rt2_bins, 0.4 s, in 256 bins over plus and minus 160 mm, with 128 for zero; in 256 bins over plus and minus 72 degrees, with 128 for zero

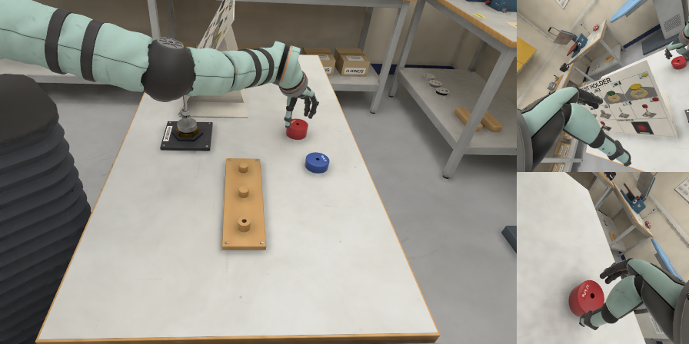R 644 -401 49, 0 0 -100, 100 2 0, 65, tips 13 1 104, 20 78 105, 5 79 105. L 460 -82 332, 0 0 -100, -100 0 0, 81, tips 13 10 103, 18 -89 104, 3 -90 105. Base. Camera 19 -908 525, 54 55 -64, 74 -67 5

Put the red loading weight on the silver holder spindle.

0 129 128 113 128 127 128 49 128 127 128 128 129 128 128 129 128 128 128 128 128 128 128 0 128 128 128 128 128 128 128 128 128 128 128 128
